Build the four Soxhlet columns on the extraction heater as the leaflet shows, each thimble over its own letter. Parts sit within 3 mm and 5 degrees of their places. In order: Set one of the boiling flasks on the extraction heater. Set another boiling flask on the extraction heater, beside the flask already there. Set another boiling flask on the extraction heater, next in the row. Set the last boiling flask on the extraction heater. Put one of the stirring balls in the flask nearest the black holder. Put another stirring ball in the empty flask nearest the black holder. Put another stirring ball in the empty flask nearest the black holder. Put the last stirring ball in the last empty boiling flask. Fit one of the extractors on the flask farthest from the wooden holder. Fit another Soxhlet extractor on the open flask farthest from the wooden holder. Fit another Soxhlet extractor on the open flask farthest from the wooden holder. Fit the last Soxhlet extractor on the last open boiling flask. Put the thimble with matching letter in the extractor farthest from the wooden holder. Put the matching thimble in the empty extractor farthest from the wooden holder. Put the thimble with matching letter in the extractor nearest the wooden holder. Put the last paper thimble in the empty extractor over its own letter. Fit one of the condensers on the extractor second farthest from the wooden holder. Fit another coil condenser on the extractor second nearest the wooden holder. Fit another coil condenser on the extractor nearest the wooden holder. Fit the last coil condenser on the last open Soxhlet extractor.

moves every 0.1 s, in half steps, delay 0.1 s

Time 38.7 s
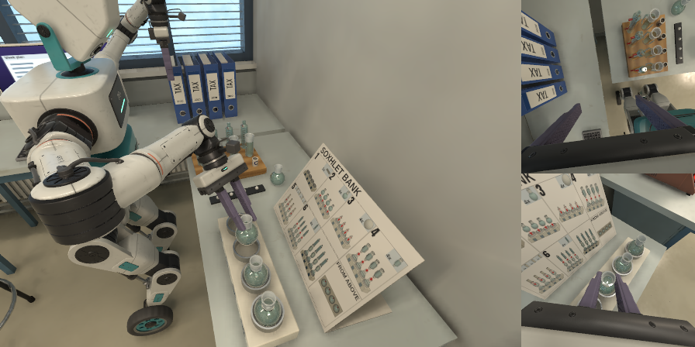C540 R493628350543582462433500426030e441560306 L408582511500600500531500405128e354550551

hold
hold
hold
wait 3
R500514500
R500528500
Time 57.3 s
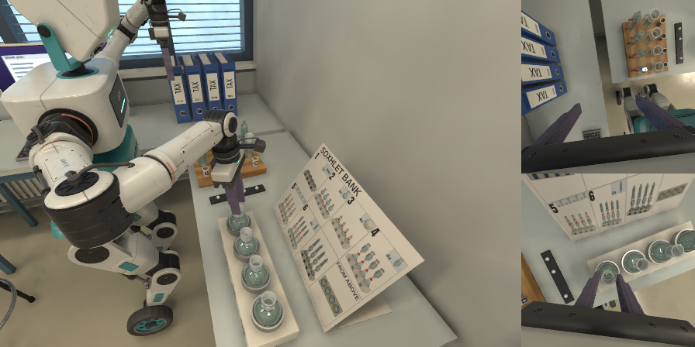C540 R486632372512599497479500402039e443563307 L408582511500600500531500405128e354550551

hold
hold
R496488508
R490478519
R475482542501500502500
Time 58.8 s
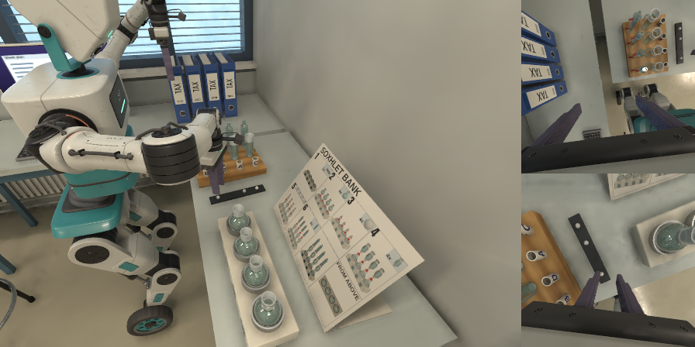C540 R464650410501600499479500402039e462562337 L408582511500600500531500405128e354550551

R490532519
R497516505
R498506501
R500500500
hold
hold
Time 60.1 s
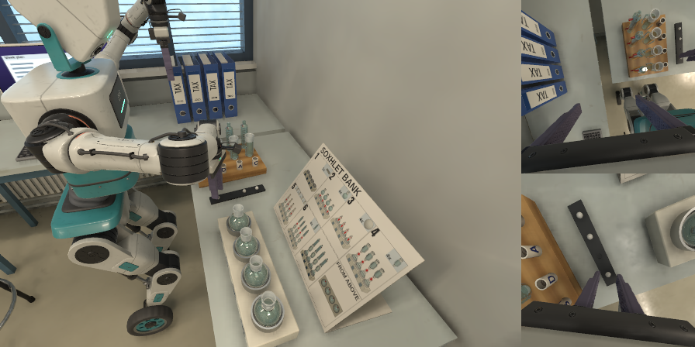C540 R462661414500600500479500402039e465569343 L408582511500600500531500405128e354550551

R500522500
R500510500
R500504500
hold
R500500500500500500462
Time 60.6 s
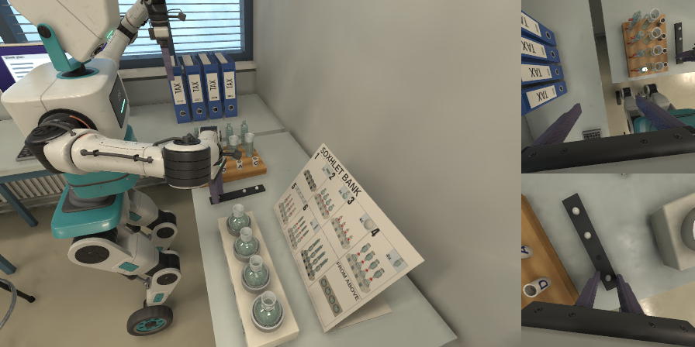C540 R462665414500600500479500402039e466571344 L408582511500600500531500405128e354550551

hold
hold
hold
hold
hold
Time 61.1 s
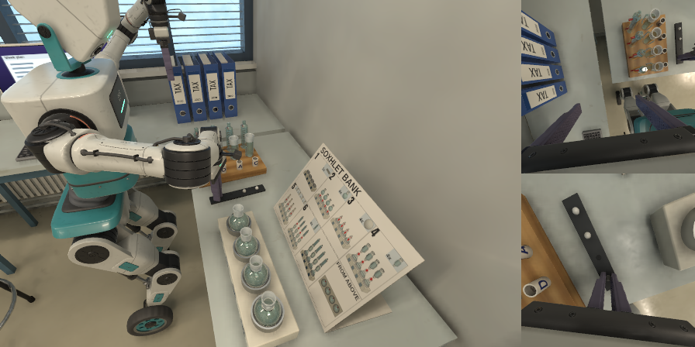C540 R462665414500600500479500402012e466571344 L408582511500600500531500405128e354550551

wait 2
R502482496
R505462490e494474484
R514442473
R521432453
R528426440
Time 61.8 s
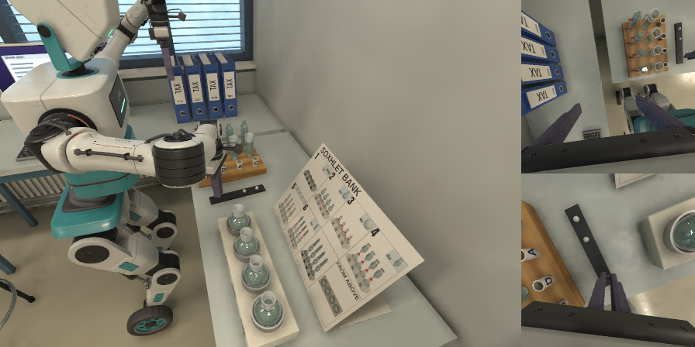C540 R464656410501600501479501402012e464566340 L408582511500600500531500405128e354550551

R531424434498500501500
R534426432
R535428431
R536432425
R539438419e457490447
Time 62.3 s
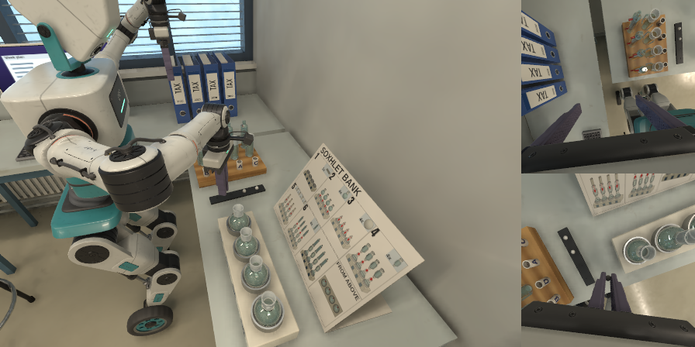C540 R473635391500600501479501402012e454560321 L408582511500600500531500405128e354550551

R542454414e457496450
R544468410
R546480406
R547490405
R546498409
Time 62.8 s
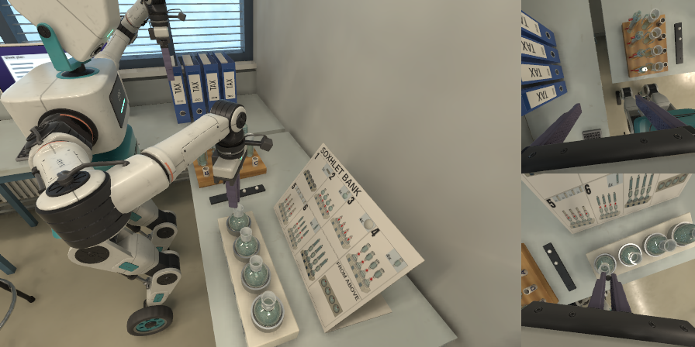C540 R484625367500600501479501402012e442562306 L408582511500600500531500405128e354550551

R541504418
R529514441
R515520469
R505516488
R503506497
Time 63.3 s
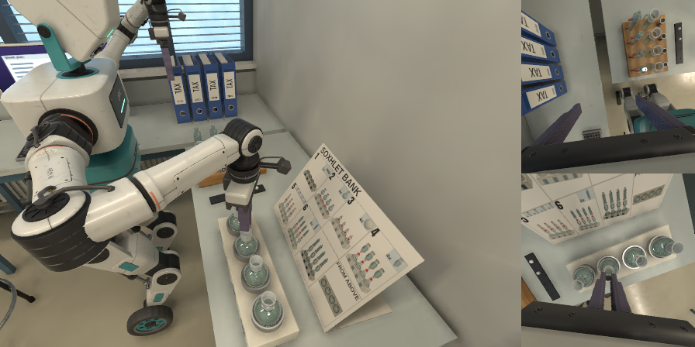C540 R492628351500600500479500402012e436566301 L408582511500600500531500405128e354550551

hold
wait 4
R500508500
R500516500
R500518500
R500516500500500500527
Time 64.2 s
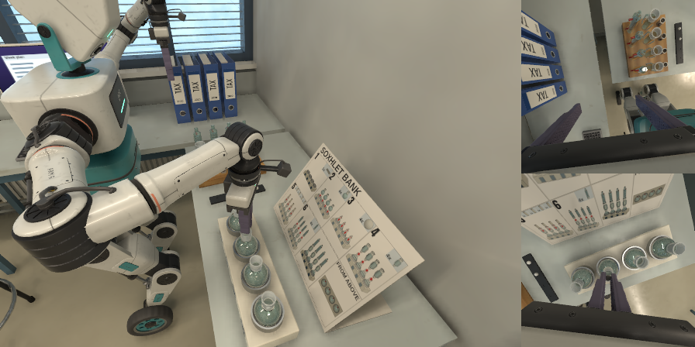C540 R492630351500600500479500402012e436567301 L408582511500600500531500405128e354550551

R500510500
hold
hold
hold
hold
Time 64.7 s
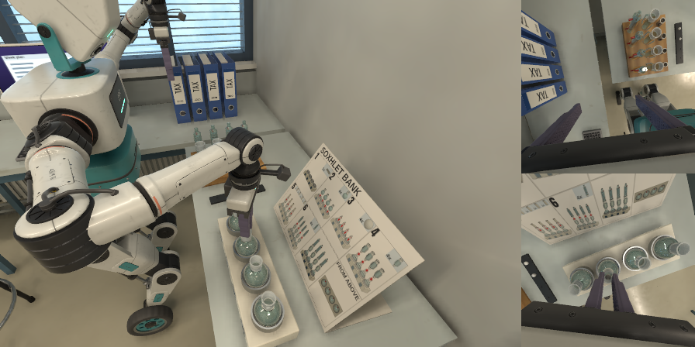C540 R492632351500600500479500402029e436567301 L408582511500600500531500405128e354550551

hold
hold
hold
hold
hold
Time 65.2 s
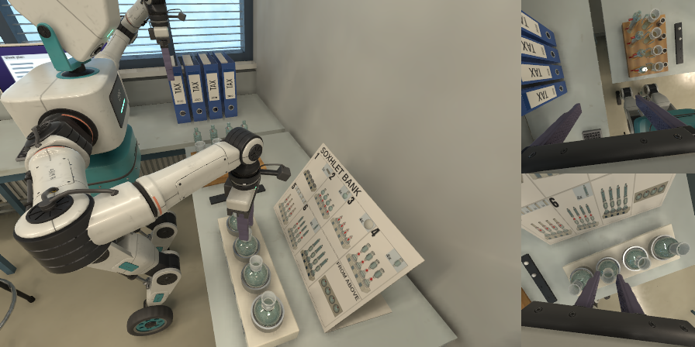C540 R492632351500600500479500402039e436567301 L408582511500600500531500405128e354550551

hold
hold
hold
hold
hold
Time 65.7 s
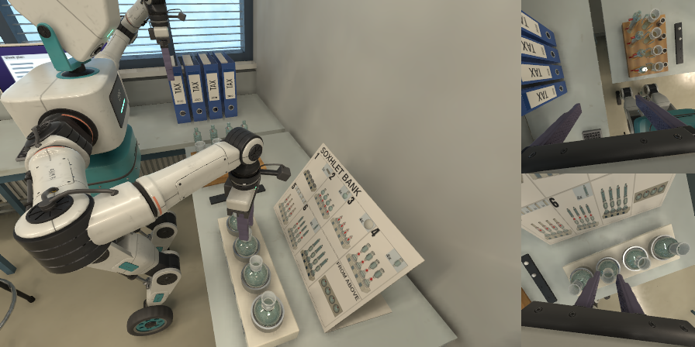C540 R492632351500600500479500402039e436567301 L408582511500600500531500405128e354550551

hold
hold
R498488510
R497478524
R494478552e525478523
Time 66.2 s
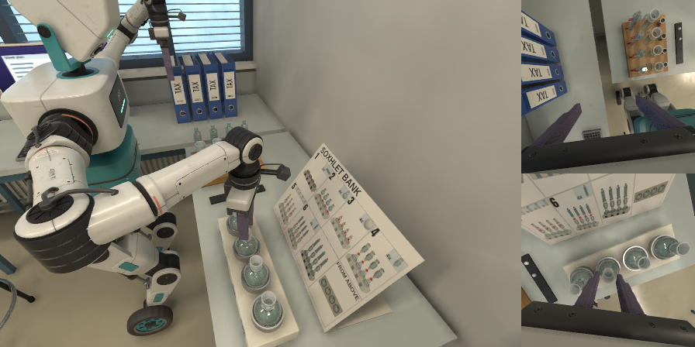C540 R492632351500600500479500402039e437567301 L408582511500600500531500405128e354550551

R494486579e535470536
R494492595
R490496600
R490502603
R490510600
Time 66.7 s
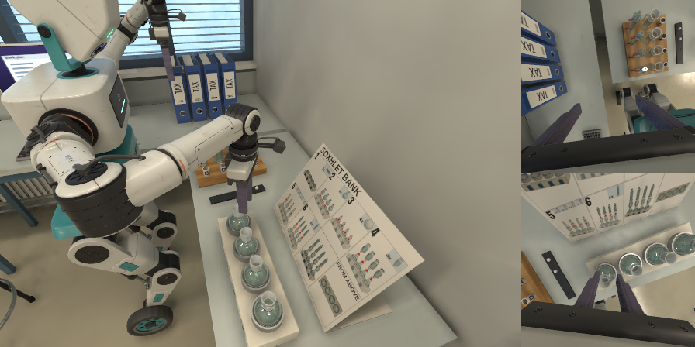C540 R491628372500600499479499402039e447560312 L408582511500600500531500405128e354550551

R492522599
R492534596e541494570
R493546590e538500573
R492554586
R493558585
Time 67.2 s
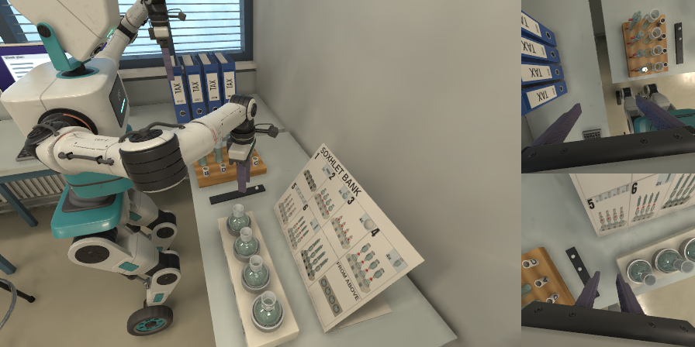C540 R488635399500600499479499402039e459558331 L408582511500600500531500405128e354549551

R495558583
R494556576
R495554565
R495546544
R498534523
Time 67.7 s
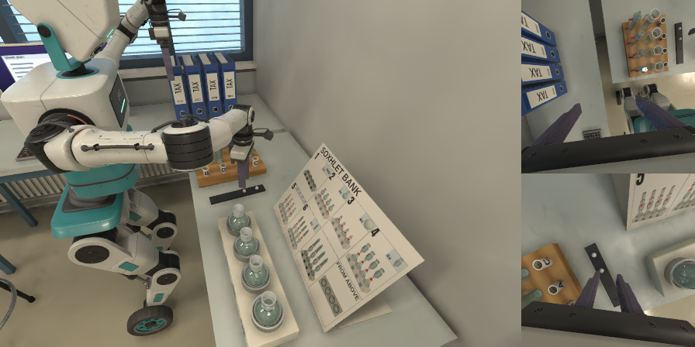C540 R487651420500600499479499402039e467565351 L408582511500600500531500405128e354550551

R499518508
hold
hold
hold
hold
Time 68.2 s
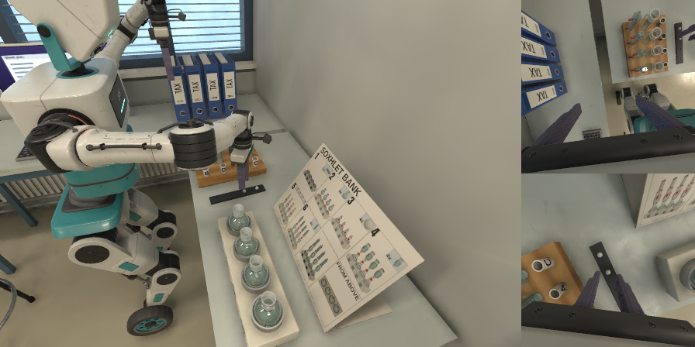C540 R486655423500600500479500402039e467567354 L408582511500600500531500405128e354550551

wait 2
R503512500
R503526500
R500536500
R500538500
R500532500
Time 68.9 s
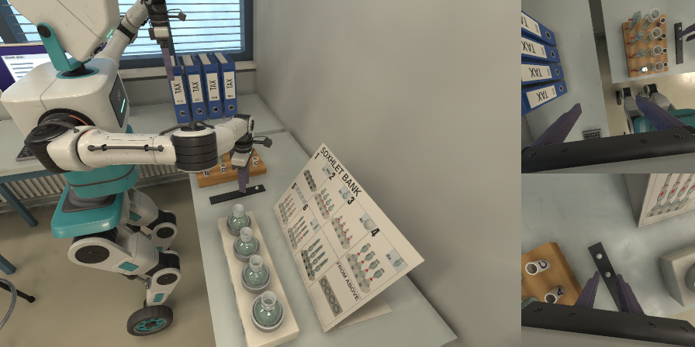C540 R487660423500600500479500402039e468570354 L408582511500600500531500405128e354550551

R500522500
R500510500
R500504500
hold
R500500500500500500462
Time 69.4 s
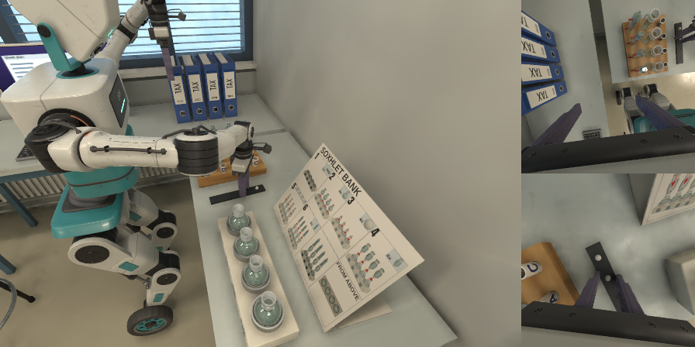C540 R487665423500600500479500402039e468572355 L408582511500600500531500405128e354550551

hold
hold
hold
hold
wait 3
R500482497
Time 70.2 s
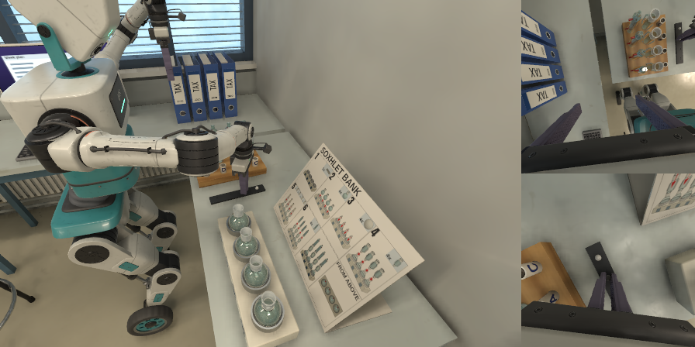C540 R487665423500600500479500402012e468572355 L408582511500600500531500405128e354550551

R501462489
R505442469e493466464
R507430449e487456448
R510426434
R510428426
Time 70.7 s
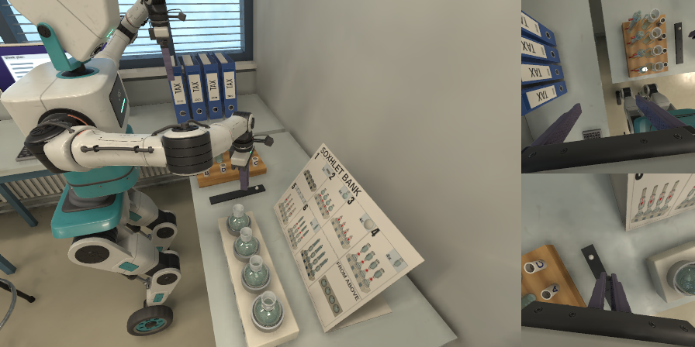C540 R488652415501600500479500402012e466566348 L408582511500600500531500405128e354550551

R511430420
R513432416
R513438413
R513444410
R513452405
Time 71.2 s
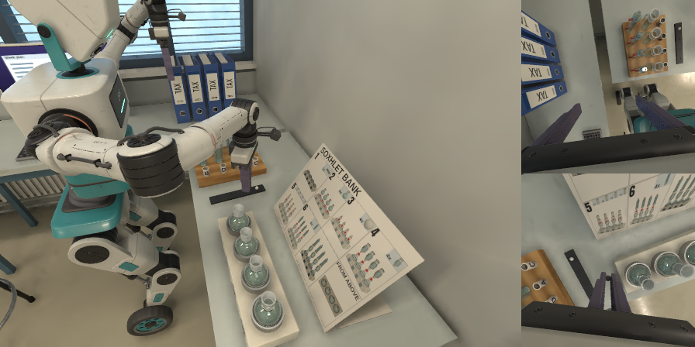C540 R491633392500600501479501402012e458559327 L408582511500600500531500405128e354550551

R514460399
R514472396e455502441
R516484395
R516492395
R517496394
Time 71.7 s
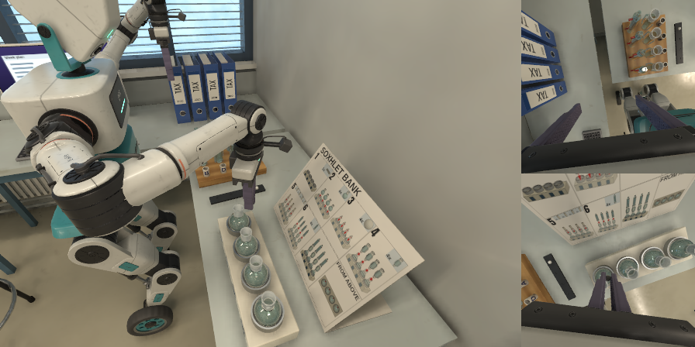C540 R494625365500600501479501402012e445560310 L408582511500600500531500405128e354550551

R516498392
R514500393
R515504400
R515508409
R509516437
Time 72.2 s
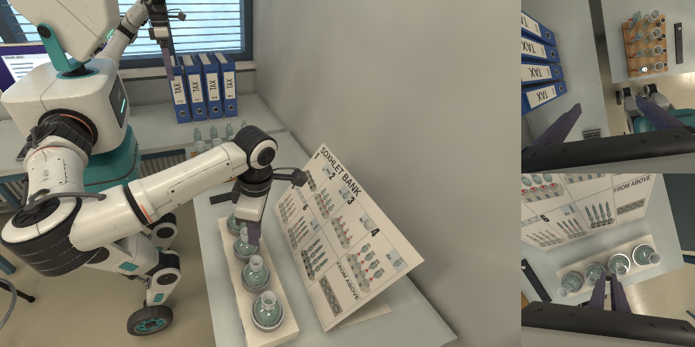C540 R498625336500600501479501402012e434566299 L408582511500600500531500405128e354550551

R504522465
R501516486
hold
hold
hold
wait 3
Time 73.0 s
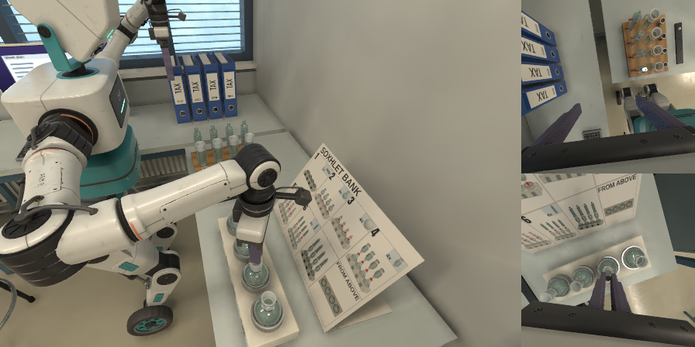C540 R499628329500600500479500402012e432569297 L408582511500600500531500405128e354550551

R500508500
R500516500
R500520500
R500516500500500500527
R500510500
hold
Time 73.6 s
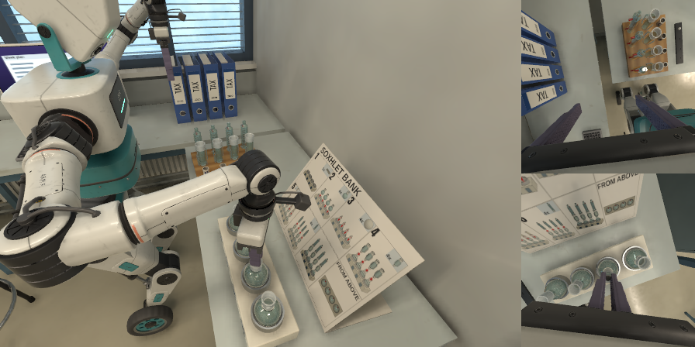C540 R499632329500600500479500402012e432569297 L408582511500600500531500405128e354550551

hold
hold
hold
hold
hold
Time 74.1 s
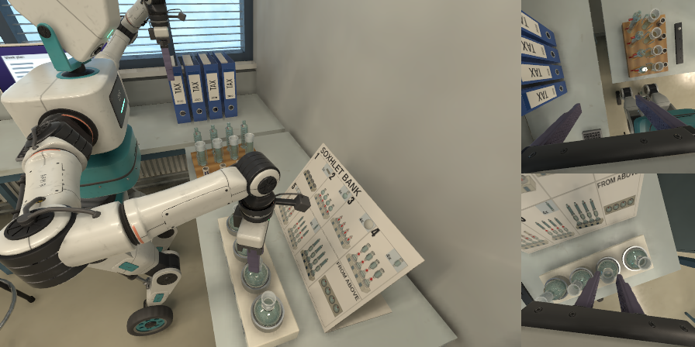C540 R499632329500600500479500402039e432569297 L408582511500600500531500405128e354550551

hold
hold
hold
hold
hold
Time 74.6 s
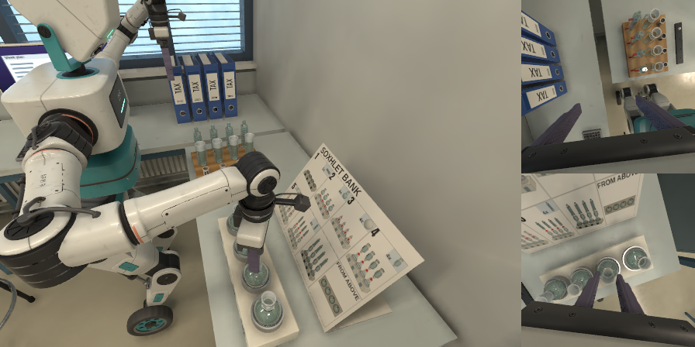C540 R499632329500600500479500402039e431569297 L408582511500600500531500405128e354550551

hold
hold
hold
hold
hold
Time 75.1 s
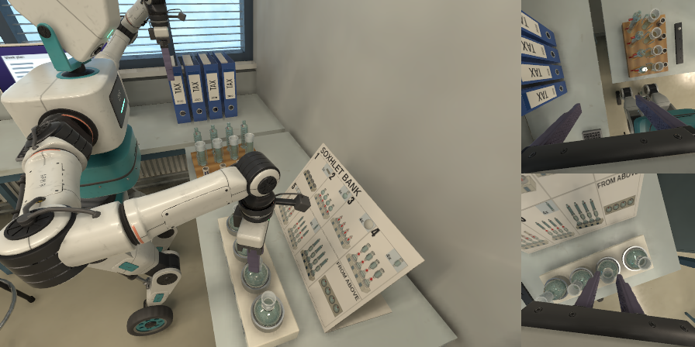C540 R499632329500600500479500402039e431569297 L408582511500600500531500405128e354550551

hold
R501488510
R501476526e509484508
R500478552
R498486578
R499494595
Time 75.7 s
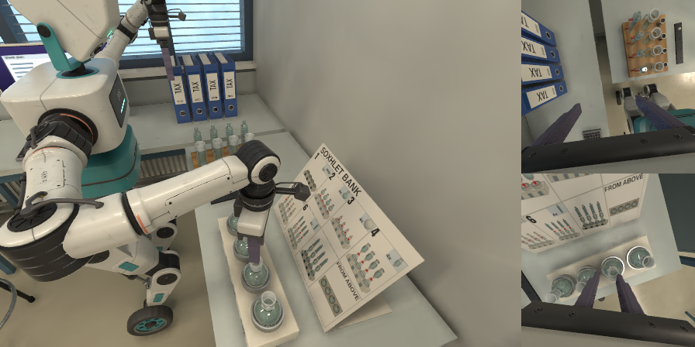C540 R499629335500600500479500402039e434567299 L408582511500600500531500405128e354550551

R499498601
R499504603
R499510603e544476549
R497516602
R499520601
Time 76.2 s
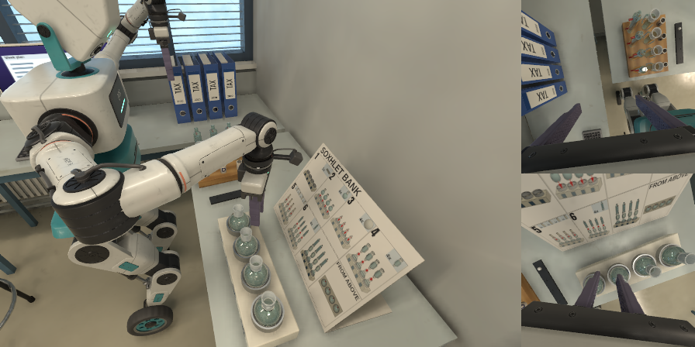C540 R499629362500600499479499402039e446562310 L408582511500600500531500405128e354550551

R498528599
R499532598
R499534595
R499536595
R498536596
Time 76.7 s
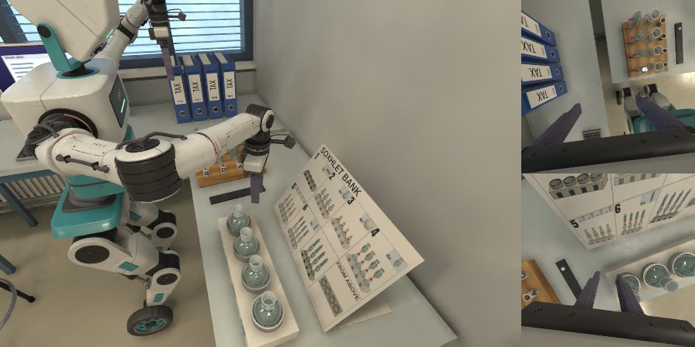C540 R499637389500600499479499402039e458561328 L408582511500600500531500405128e354550551

R498538596e529508578
R499538595e525508581
R499538595
R499538588
R499538577
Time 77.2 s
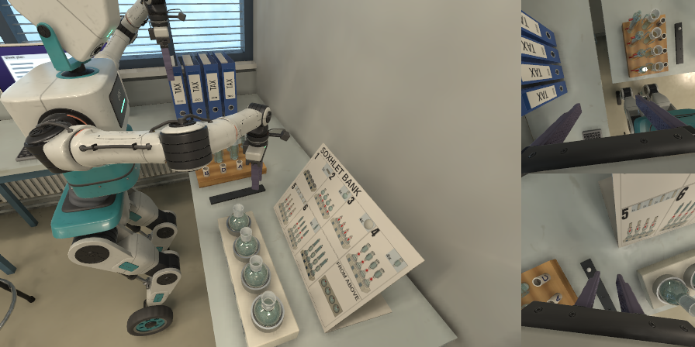C540 R499647415499600499479499402039e466564350 L408582511500600500531500405128e354550551

R500534552
R501528528
R501516510
R501506502
hold
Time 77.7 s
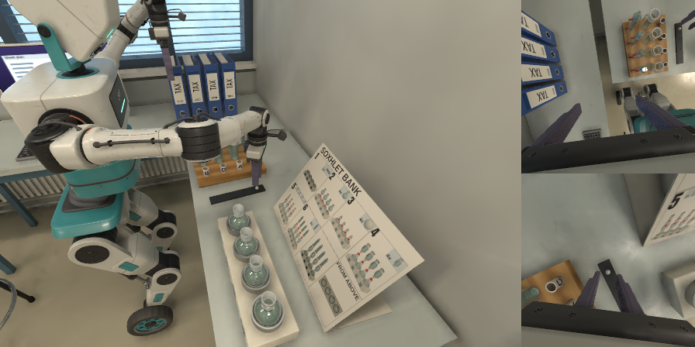C540 R499655428500600499479499402039e468569362 L408582511500600500531500405128e354550551

hold
hold
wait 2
R500512500
R500526500
R499538498
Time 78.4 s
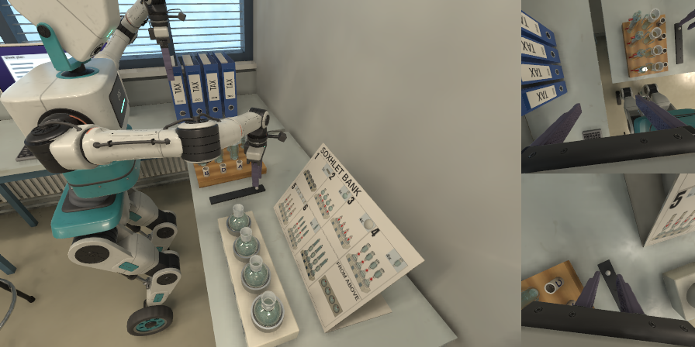C540 R499657428500600500479500402039e468569362 L408582511500600500531500405128e354550551

R500540500
R500532500
R498522501
R500510500
hold
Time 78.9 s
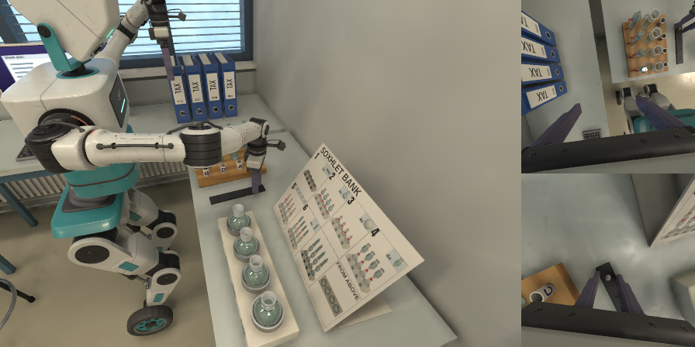C540 R499665428500600500479500402039e468574363 L408582511500600500531500405128e354550551

hold
R500500500500500500462
hold
hold
hold
hold
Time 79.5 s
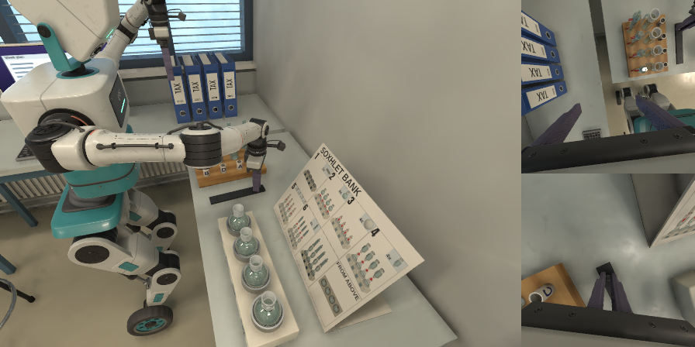C540 R499665428500600500479500402012e468574363 L408582511500600500531500405128e354550551

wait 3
R500484497
R501464489
R503450463
R504448436
R505448417
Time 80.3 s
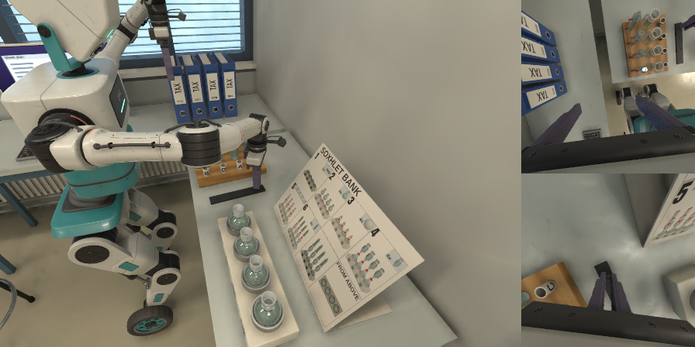C540 R499659424501600500479500402012e468570359 L408582511500600500531500405128e354550551

R506452408
R506454405
R507454403e474476423
R507454403e468480422
R506456405e465482428
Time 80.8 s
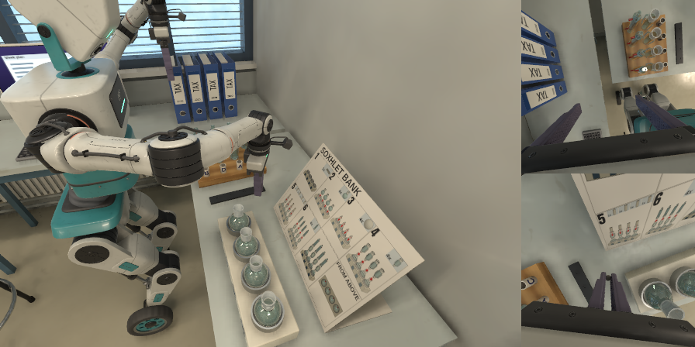C540 R501645399500600500479500402012e462563336 L408582511500600500531500405128e354550551

R508456404
R508458404
R507460403
R508462401
R507466400
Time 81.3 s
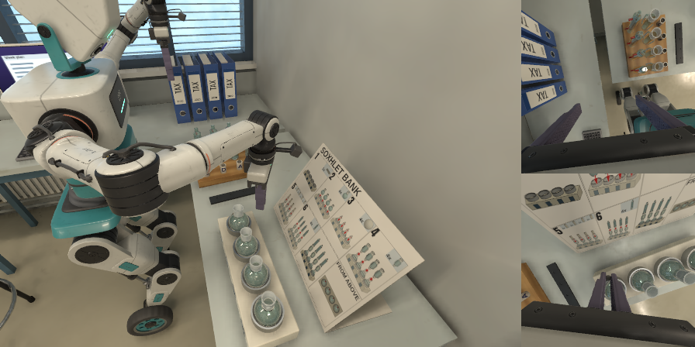C540 R502634373500600500479500402012e452561317 L408582511500600500531500405128e354550551

R507472400
R507480397
R508484396
R507488394
R507490394e470504473
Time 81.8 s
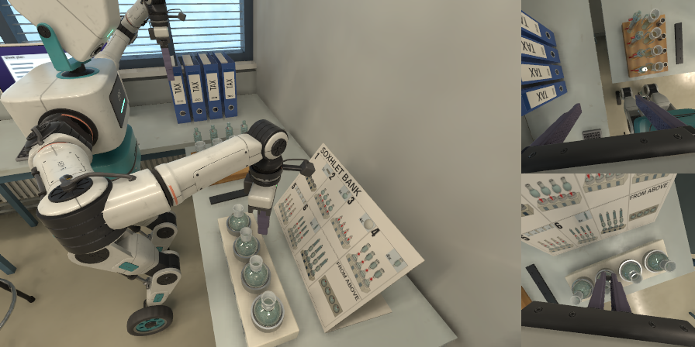C540 R504626345500600500479500402012e441564305 L408582511500600500531500405128e354550551

R508494396
R508498396
R507502400
R506506411
R505514438
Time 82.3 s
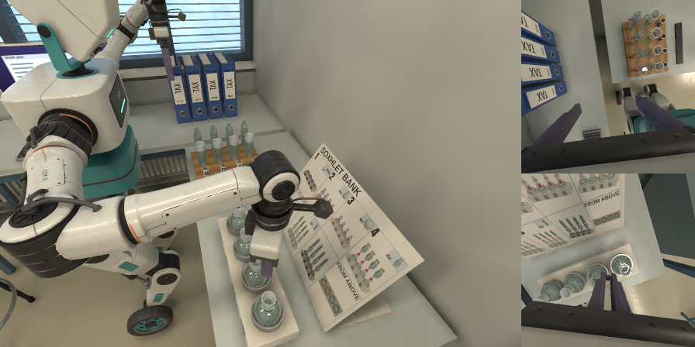C540 R505625317500600501479501402012e433567299 L408582511500600500531500405128e354550551

R503520466
R501514486
R502506496
hold
hold
